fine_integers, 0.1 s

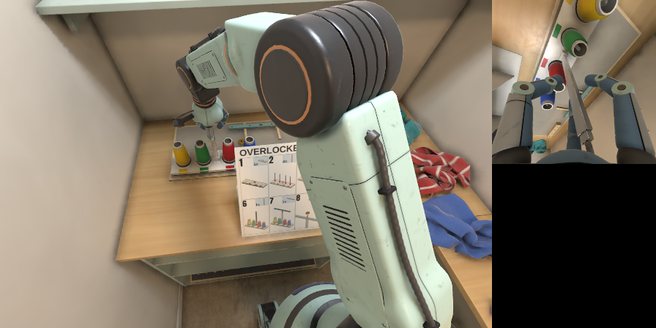R 562 248 190, 23 0 -97, 97 -3 23, 40, tips 0 -28 147, 24 14 147, -24 14 146. Base. Camera 41 201 707, 58 -7 -81, -12 -99 0
56190,24800,18999,21304,20628,2512,3975,0,-2767,14654,2429,1386,14660,-2441,1367,14611,0,0,0

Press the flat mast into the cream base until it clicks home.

56410,24770,18891,21527,21038,1987,4005,0,-2726,14617,2451,1411,14670,-2442,1378,14619,1,-25,0
